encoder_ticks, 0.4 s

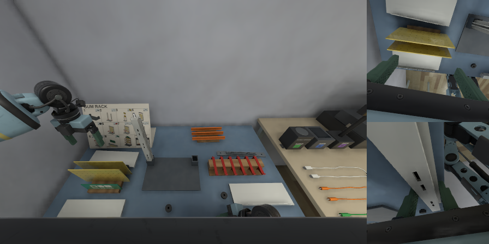R joints -15 19 -8 119 47 -80 101, 198 -160 20, -1 58 -82, -100 -2 0, 40. L joints 92 66 -78 102 -89 99 -149, 423 389 310, -12 -1 -99, -8 -100 2, 110. Torso joints 499. Base. Head 0 43. Camera 120 0 709, 73 0 -69, 0 -100 0
1875,2263,1960,3401,2586,1134,3200,40,3092,2801,1162,3208,1037,3169,353,110,499,0,0,2048,2047,2542

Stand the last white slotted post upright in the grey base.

1873,2266,1964,3426,2587,1118,3215,0,3092,2802,1162,3209,1037,3169,353,110,499,0,0,2048,2047,2543
